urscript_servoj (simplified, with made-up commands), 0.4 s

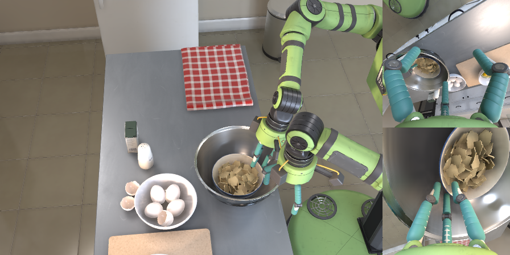R joints 111 -3 -115 83 -80 57 -37, 509 113 1026, 28 16 -95, 82 47 32, 25. L joints 124 53 -107 87 -71 102 -147, 484 314 1177, 0 0 -100, 0 100 0, 102. Torso joints 776. Camera 747 902 2145, -4 -64 -77, -100 8 -2
right: servoj([1.9401, -0.0444, -2.0047, 1.4431, -1.3957, 0.9915, -0.6432])
right: rq_move(192)
left: servoj([2.1625, 0.9330, -1.8598, 1.5255, -1.2344, 1.7797, -2.5647])
left: rq_move(0)
set_torso([0.776])

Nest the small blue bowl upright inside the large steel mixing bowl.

right: servoj([2.0583, 0.0001, -1.8818, 1.4220, -1.2710, 1.1454, -0.7268])
right: rq_move(92)
left: servoj([2.1629, 0.9334, -1.8596, 1.5264, -1.2343, 1.7799, -2.5640])
